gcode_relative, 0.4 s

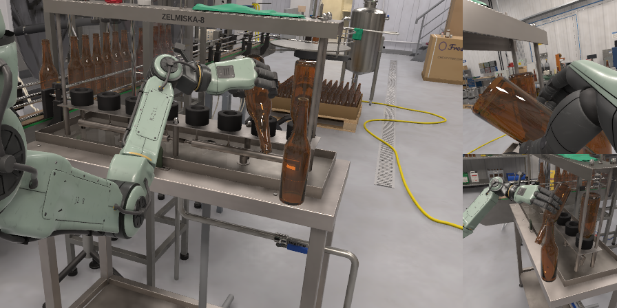R 693 540 258, 75 40 -52, 65 -60 47, 60, tips 20 13 149, 27 92 150, 5 92 150, -16 91 145. Camera 158 -426 498, 41 84 -36, 91 -42 6

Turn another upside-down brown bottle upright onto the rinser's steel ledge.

G91 G1 X-12.9 Y-11.8 Z-17.3 A-16.2 B-1.9 C3.0 S45.8
